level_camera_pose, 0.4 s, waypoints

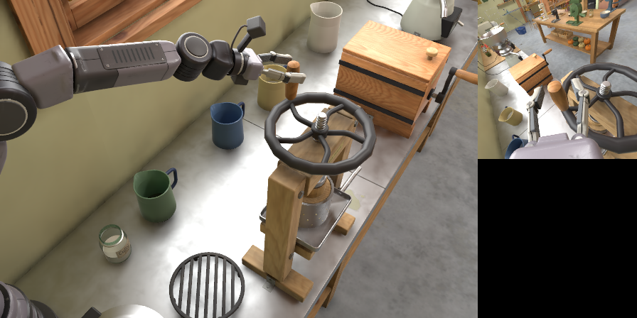R 86 502 644, 86 38 33, 36 0 -93, 46. Camera 1005, -1 76 65, 100 2 0
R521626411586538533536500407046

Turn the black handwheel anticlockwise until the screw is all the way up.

R523626411587537533536500407014
